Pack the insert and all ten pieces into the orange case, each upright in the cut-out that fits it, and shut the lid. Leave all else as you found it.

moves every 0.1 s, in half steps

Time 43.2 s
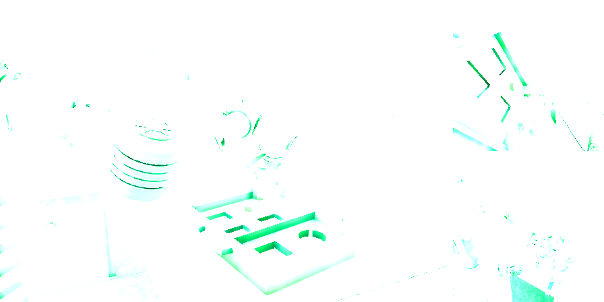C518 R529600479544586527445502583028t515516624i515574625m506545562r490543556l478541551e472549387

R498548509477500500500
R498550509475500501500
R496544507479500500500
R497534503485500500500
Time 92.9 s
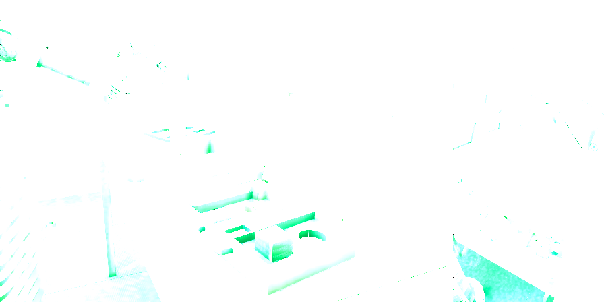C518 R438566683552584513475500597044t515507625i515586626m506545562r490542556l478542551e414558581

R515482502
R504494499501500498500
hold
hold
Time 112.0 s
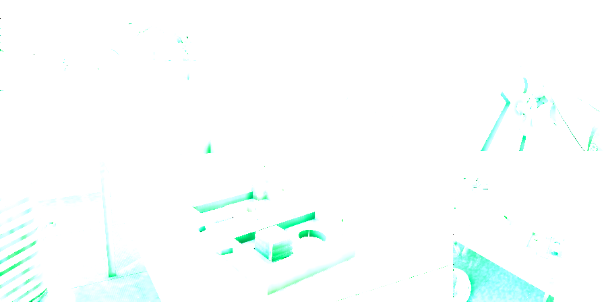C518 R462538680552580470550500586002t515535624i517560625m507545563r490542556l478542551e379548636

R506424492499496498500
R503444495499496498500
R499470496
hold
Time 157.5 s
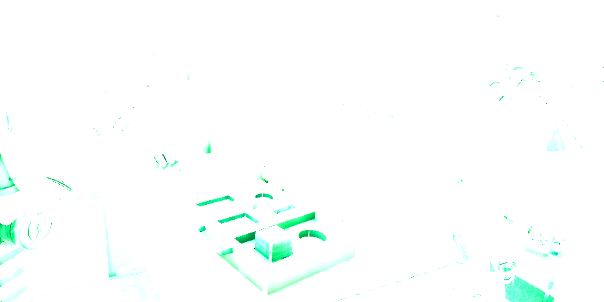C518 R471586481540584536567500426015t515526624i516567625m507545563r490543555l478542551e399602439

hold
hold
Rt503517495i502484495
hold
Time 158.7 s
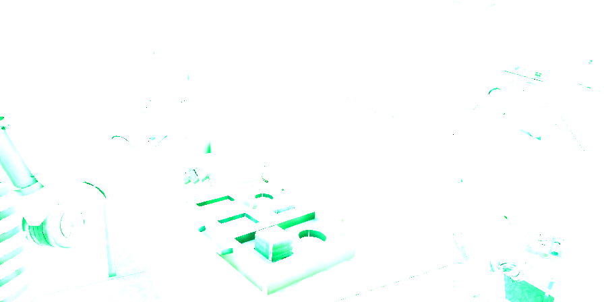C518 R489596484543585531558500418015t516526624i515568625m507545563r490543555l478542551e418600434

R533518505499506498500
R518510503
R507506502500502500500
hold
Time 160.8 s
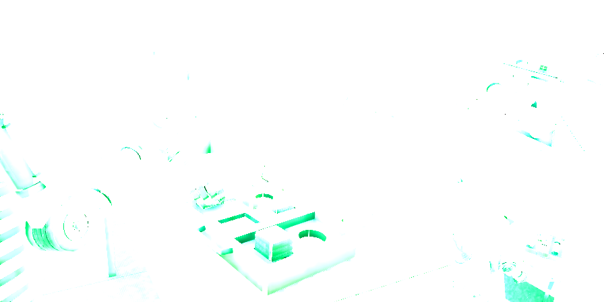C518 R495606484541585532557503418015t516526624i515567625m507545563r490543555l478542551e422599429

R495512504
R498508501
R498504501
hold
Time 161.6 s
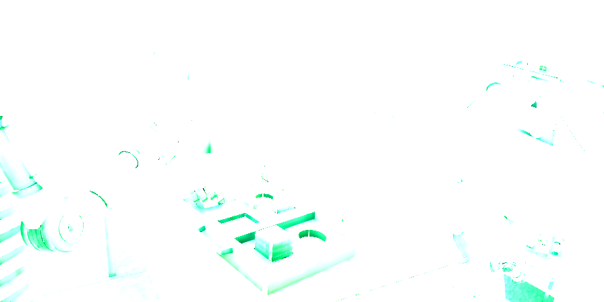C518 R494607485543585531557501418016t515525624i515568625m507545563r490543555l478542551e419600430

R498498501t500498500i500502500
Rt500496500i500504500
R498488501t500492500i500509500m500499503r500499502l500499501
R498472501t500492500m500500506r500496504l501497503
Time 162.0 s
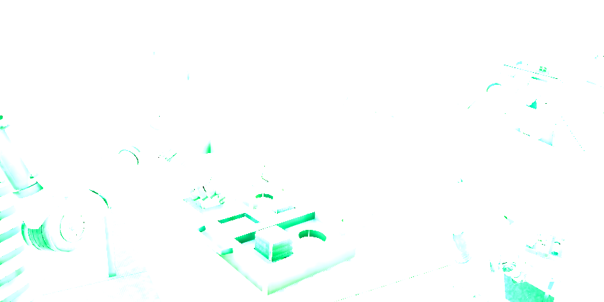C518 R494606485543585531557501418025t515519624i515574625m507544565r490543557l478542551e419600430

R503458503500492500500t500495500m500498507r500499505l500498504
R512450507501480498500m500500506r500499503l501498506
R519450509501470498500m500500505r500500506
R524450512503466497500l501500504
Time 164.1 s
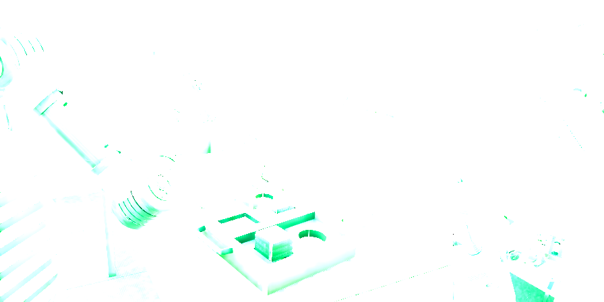C518 R512584521515582555596500472030t515516624i515577625m507544574r490540566l478539560e462584429

B531465567
B528469560
B522474549
B516482534
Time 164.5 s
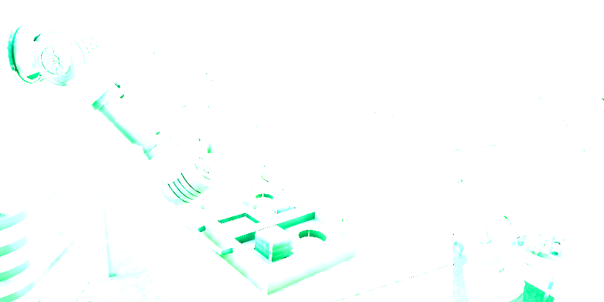C518 R512584552506582556599500488030t515516624i515577625m507544574r490540566l478539560e479584455

B507492516
hold
hold
hold
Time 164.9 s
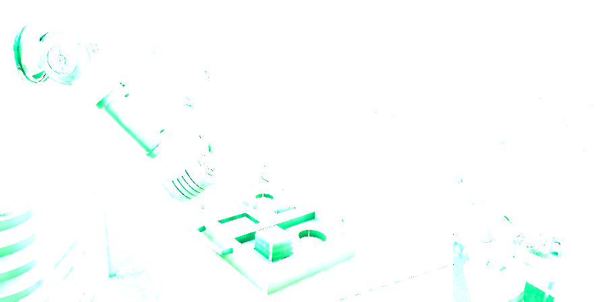C518 R511583554506582557599500490030t515516624i515577625m507544574r490540566l478539560e481584459

hold
hold
hold
hold
R513500517500494500500t500495500i500505500
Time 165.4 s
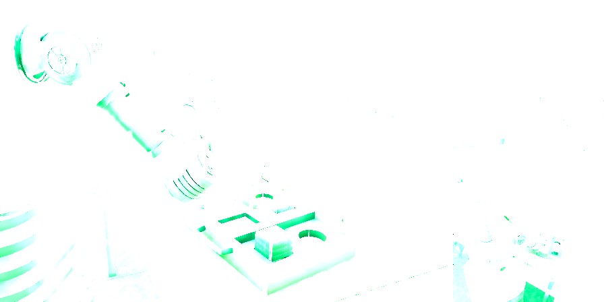C518 R511584555505582557599500490030t515516624i515577625m507544574r490540566l478539560e481584459

R530504539502486499500t500493500i500507500
R546510560504476499500
R553520570504470499500
R558532573504468499500
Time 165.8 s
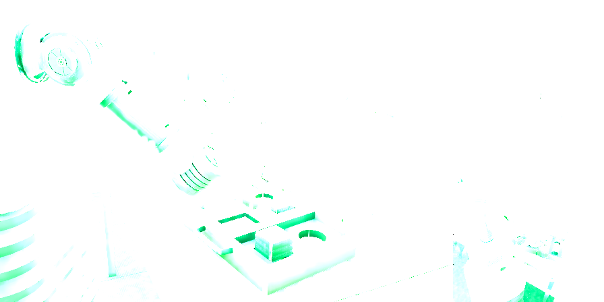C518 R518585563499582558600500501039t515510624i515584625m507544574r490540566l478539560e485580462

R555546570504468501500
R552560566504468501500
R546566560504468501500
R540564551504470499500
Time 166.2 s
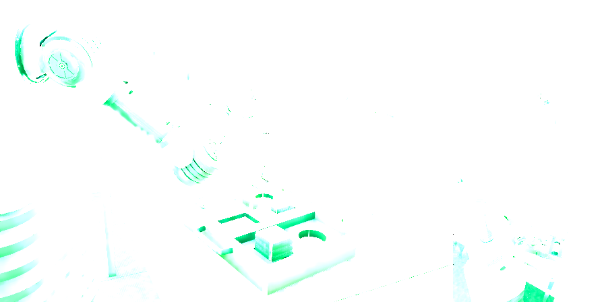C518 R530596578484580557596501526040t515509624i515584625m507544574r490540566l478539560e484579471

R533558543504474499500
R523544531504482499500
R514532521504488499500
R505518511502494499500
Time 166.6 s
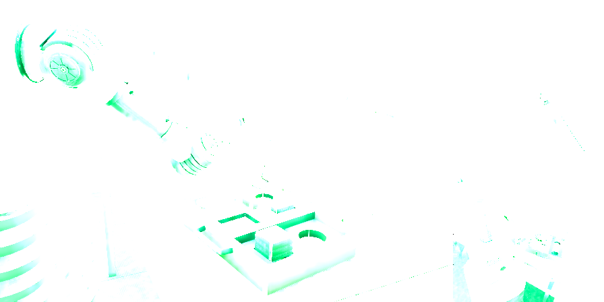C518 R535605585475579556592500540040t515509624i515584625m507544574r490540566l478539560e482577479

R502510506
hold
hold
hold
hold
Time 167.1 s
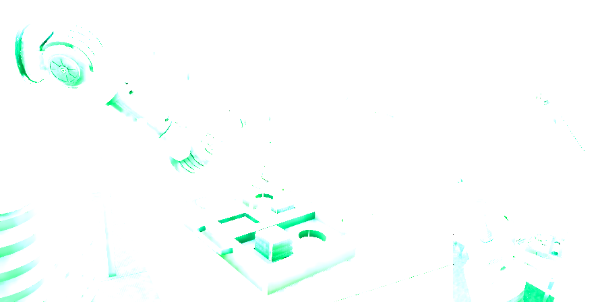C518 R536607586475579556591500541040t515509624i515584625m507544574r490540566l478539560e482577480

hold
R498500499
R498498499
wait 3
R493522510
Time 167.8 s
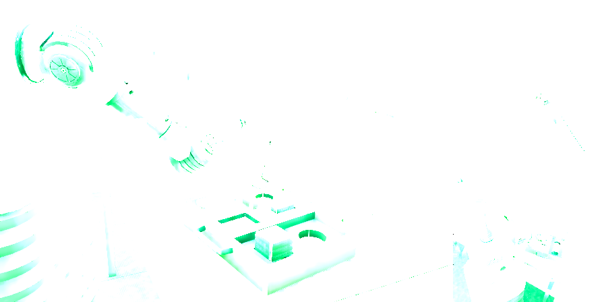C518 R536606586475579556591500541040t515509624i515584625m507544574r490540566l478539560e482577480

R486544525
R482554532
R484548532
R488538522
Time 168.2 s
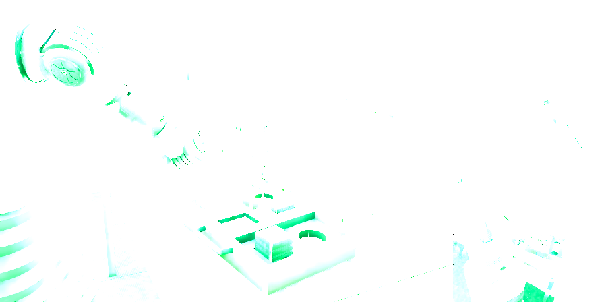C518 R533616592475579556591500541040t515509624i515584625m507544574r490540566l478539560e476578488

R490528515
R494516508
hold
hold
hold
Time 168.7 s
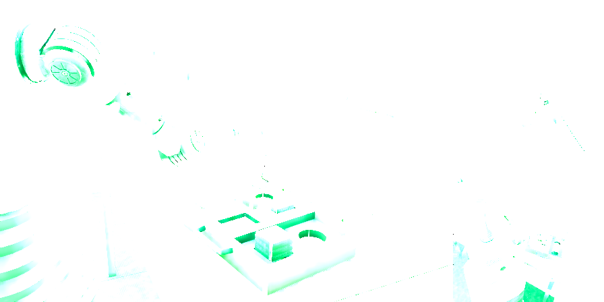C518 R532619594475579556591500541040t515509624i515584625m507544574r490540566l478539560e474577491

Rt500513500i500488500
hold
Rt500512500i500488500
Rt500508500
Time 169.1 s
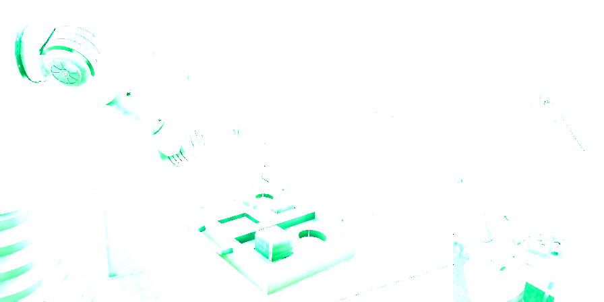C518 R532619594475579556591500541024t515520625i515574626m507544574r490540566l478539560e474578491

Rt500500499
Rt500507499i501490498m500500497r500500498l500501498
Rt501513497i502483496r500500497l501500497
Rt501516497i502484496m500500497l501501497
R497490497t502519496i502482496m500500497r500500497l501501497
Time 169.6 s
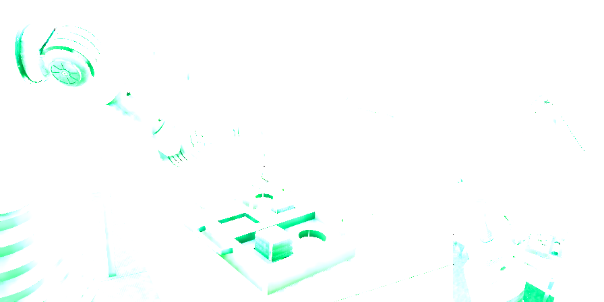C518 R532619594475579556591500541023t515520624i515572625m507544571r490540563l479540557e474578491

R494470493m500500497r500500497
R486450479m500500497l500500498
R471438458m500500497r500500497l500500498
R457436437
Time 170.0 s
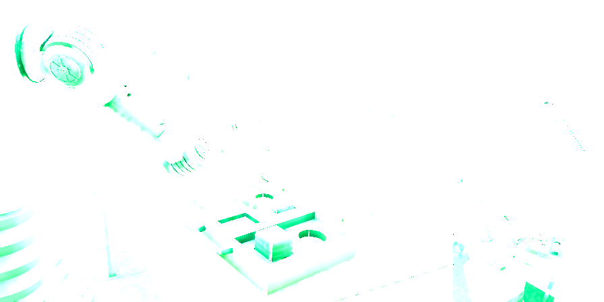C518 R529609588475579556591500540023t515520624i515572625m507544567r490540560l479540554e477580483

R448440427m500500497r500501497l500501498
R442446421
R442452419m500500497l500501498
R443456423m500501498r499501498
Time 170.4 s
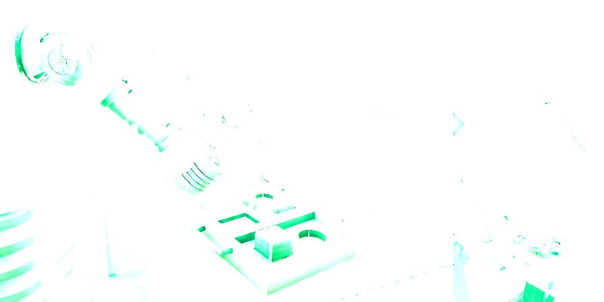C518 R518598572476579556592499540023t515520624i515572625m507544564r490541557l478541552e486580460

R449460431
R457468444
R465476456
R476486474
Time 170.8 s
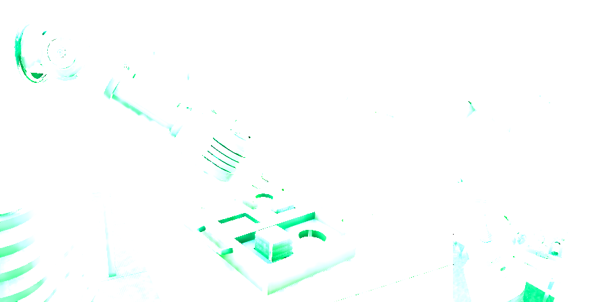C518 R510592562475579556591500541023t515520624i515572625m507545563r490542556l478542551e497565444

R488494489
hold
hold
hold
hold
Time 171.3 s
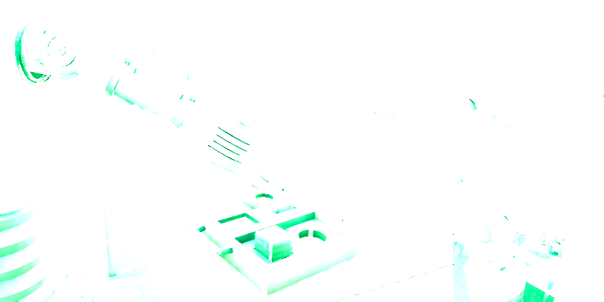C518 R509592561475579556591500541023t515520624i515572625m507545563r490542556l478542551e500560442

hold
R499502502
hold
hold
hold
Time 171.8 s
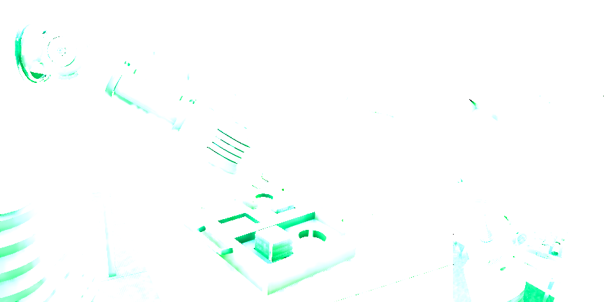C518 R509592561475579556591500541023t515520624i515572625m507545563r490542556l478542551e500561442

B499501499
B496505491
B489514475
B481524457
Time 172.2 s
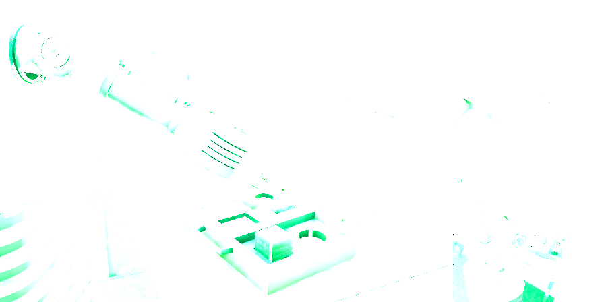C518 R511593553477579557593500537023t515520624i515572625m507545563r490542556l478542551e497561437

B475532444
B472537435
B471539431
B472538434
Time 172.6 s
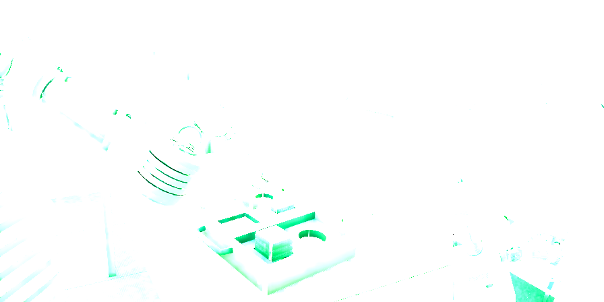C518 R510592517489579560598500519023t515520624i515572625m507545563r490542556l478542551e476561408

B476532444
B482524457
B489514473
hold
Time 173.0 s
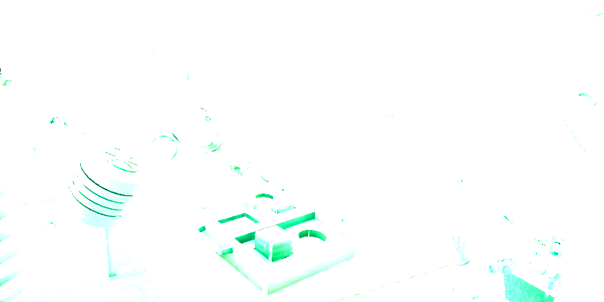C518 R506591497496579561600500508023t515520624i515572625m507545563r490542556l478542551e458560389

hold
hold
hold
hold
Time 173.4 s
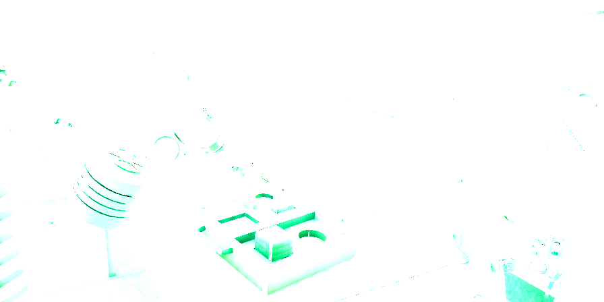C518 R507592498495579561600500508023t515520624i515572625m507545563r490542556l478542551e458561389

hold
hold
R526510495500496500500
R551518488500494500500
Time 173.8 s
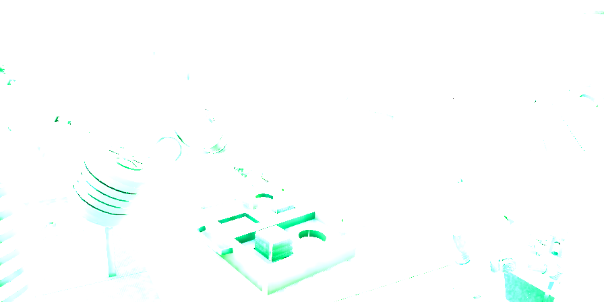C518 R510593497494579561600500509023t515520624i515572625m507545563r490542556l478542551e458560389

R571526480500492500500
R574526481500490500500
R562522484
R545516489500496500500
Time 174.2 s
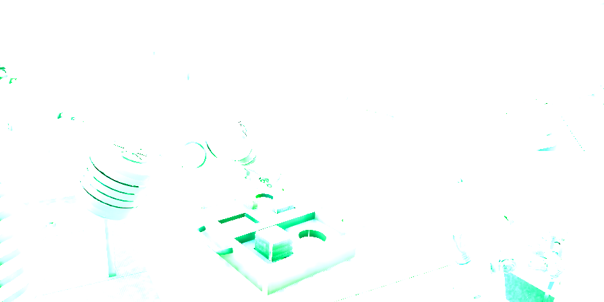C518 R522597494491579561599500515023t515520624i515572625m507545563r490542556l478542551e460558390

R523510493499498498500
R510504497499498498500
hold
hold
hold
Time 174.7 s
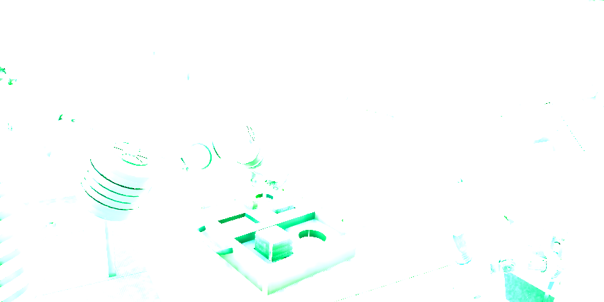C518 R526598493490579561599500516023t515520624i515572625m507545563r490542556l478542551e460559391

R501506502493500498500
R501510504485500498500
R500514506480500497500
R497514505479500498500
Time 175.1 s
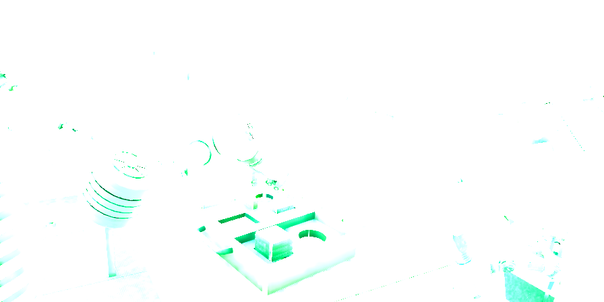C518 R526601493491585552599500516023t515520624i515572625m507545563r490542556l478542551e459564396

R497514503483500499500
R497512503487500498500
R499516502
R499518502
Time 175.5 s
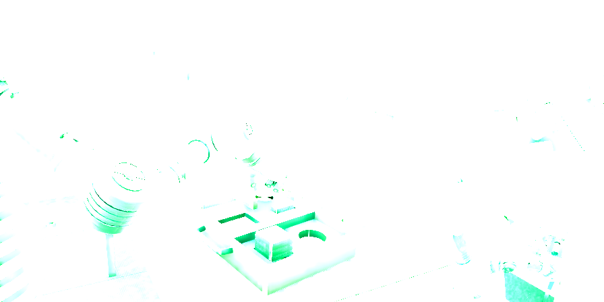C518 R526604493492589546599500516023t515520624i515572625m507545563r490542556l478542551e457570401

R497514505
R496506507502500499500
R497504503509500502500
R499506496518500503500
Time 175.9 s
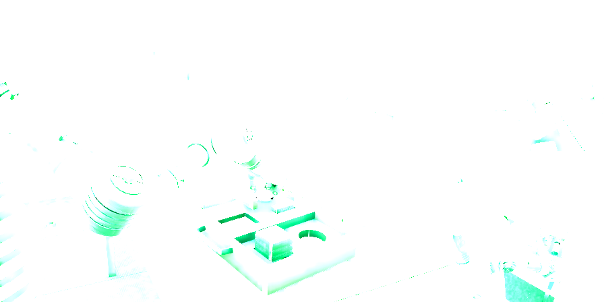C518 R526605494492588547599500516023t515520624i515572625m507545563r490542556l478542551e456571402

R500508492524500504500t501518496r500501500
R500508492524500504500
R498510494515500502500
R499512496
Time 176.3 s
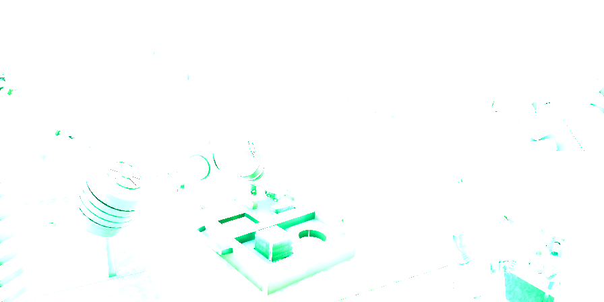C518 R526606493490579560599500516023t515520624i515572625m507545563r490542556l478542551e456567395

hold
R498504501500500500500
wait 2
Rt500509498i501491498
R498498501t500501500i500499500
Rt500498500i500502500
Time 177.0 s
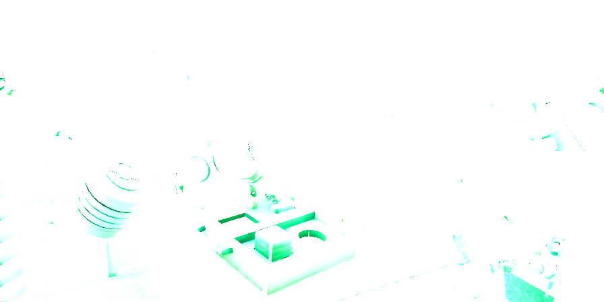C518 R526607493490579560599500516024t514519624i515572625m507545563r490543556l478542551e456568395

R498494501t500496500i500504500
R496478501498496501500t500490500i500511500m500499503r500499502l500499501
R489460505496490499500t501482500i501518500m500499506r500499504l500499504
R472456510491480496500t501487500m500500506l500499503
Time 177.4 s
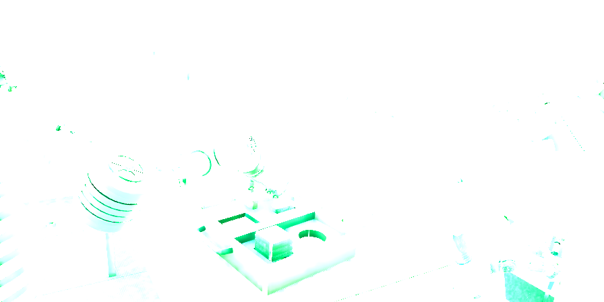C518 R525603493488580559598500519040t514509624i515584626m507544566r490542558l478541553e458564394

R452464516486472496500i501508500m500500506r500499506l501498504
R445474518484466496500i500501500m500500505l501499504
R445482518484464494500r500499505l501499504
R447490517483462492500m499500502r500500502l500500502
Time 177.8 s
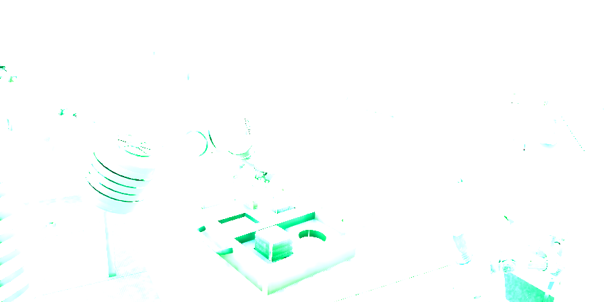C518 R515597496480586547592500540050t515502624i515591626m507544573r490540564l479539558e462556392

R447492517485462492500r500500502l500500502
R447494517485464492500m500500501
R447496517487464491500
R445498518487464489500
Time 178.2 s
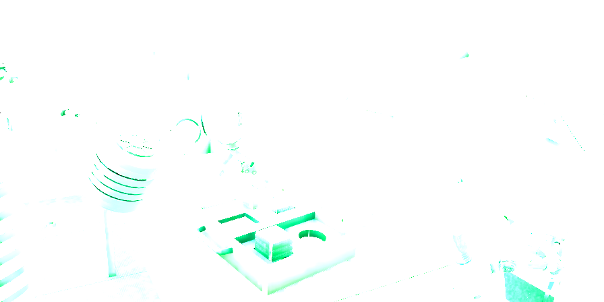C518 R504596498475592531579500562050t515502624i515591626m506544574r490540566l478539560e462557394

R443500518488464489500
R443500518488462487500
R443500518488462487500
R443500520490464486500
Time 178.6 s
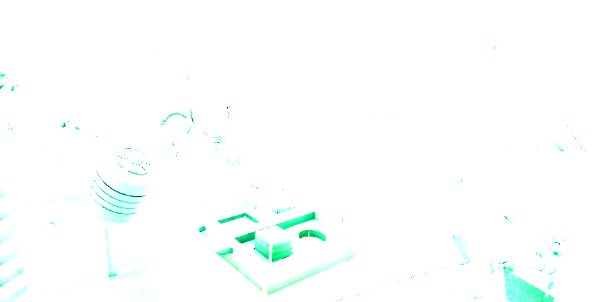C518 R493596501477596517560500580050t515502624i515591626m506544574r490540566l478539560e460564399

R443500520492464486500
R443502520492464486500
R445502520492464486500
R444502522494464485500
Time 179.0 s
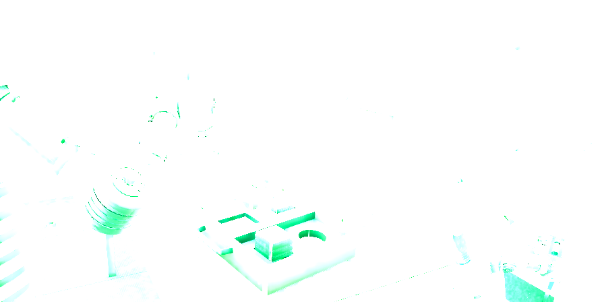C518 R483596505484599506538500592050t515502624i515591626m506544574r490540566l478539560e455574407

R446502524495464483500
R445502526495464483500
R449504525496466485500
R466502518499476490500
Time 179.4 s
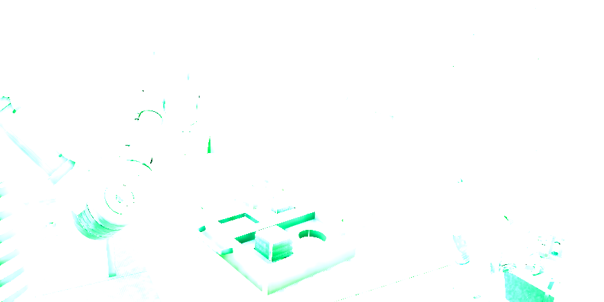C518 R472596509495600500514500599050t515502624i515591626m506544574r490540566l478539560e447584418

hold
R498502501
hold
hold
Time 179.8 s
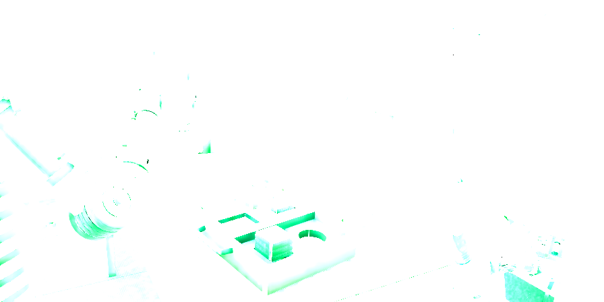C518 R471596510497600501510500600050t515502624i515591626m506544574r490540566l478539560e446585420

R479504512498486492500
R458504522498472486500
R447504532501464483500
R449504531501464483500
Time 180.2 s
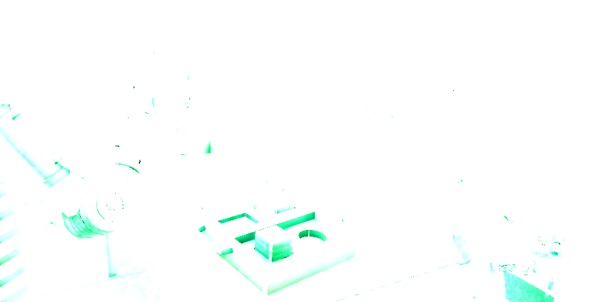C518 R465597514504600500494500600050t515502624i515591626m506544574r490540566l478539560e439590428

R451506531503464482500
R451506533503464482500
R452508535504464484500
R454506536506464484500
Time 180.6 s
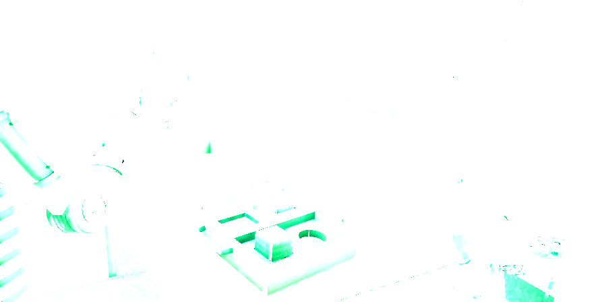C518 R456598521515599505469500595050t515502624i515591626m506544574r490540566l478539560e426595440

R456508535506464484500
R458508537508462483500
R459508539508464485500
R459508539511464487500
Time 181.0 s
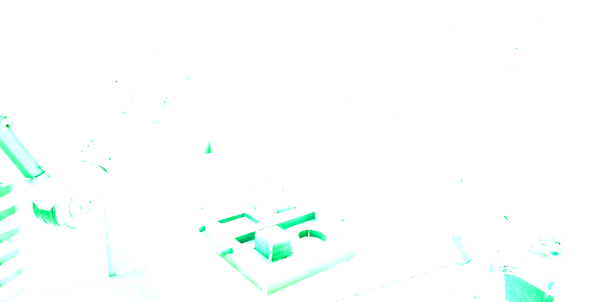C518 R449599527523596514449500586050t515502624i515591626m506544574r490540566l478539560e416596449

R458510537511464487500
R461508538513462486500
R461508538513462488500
R463508538513464488500
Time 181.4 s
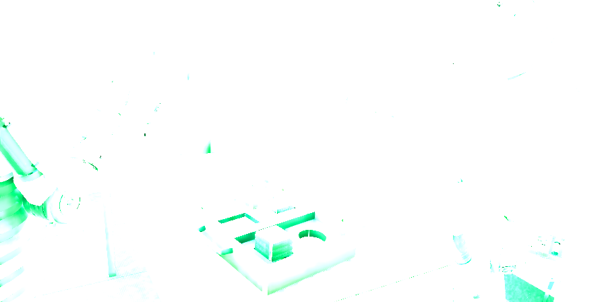C518 R441600537527592529426500568050t515502624i515591626m506544574r490540566l478539560e409596454

R463510538514464490500
R461510538514464490500
R464510535512468492500
R468508532513472494500
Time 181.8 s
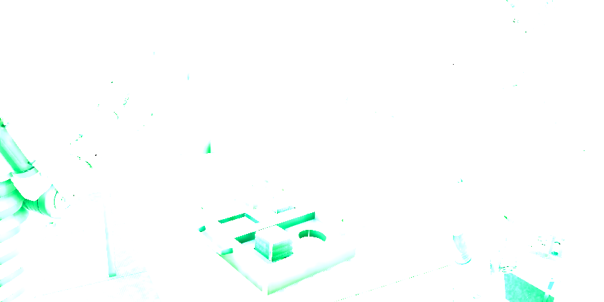C518 R433602545524587544412500548050t515502624i515591626m506544574r490540566l478539560e404595459

R472508527511478495500
R477506521507482496500
R485504515504490499500
hold
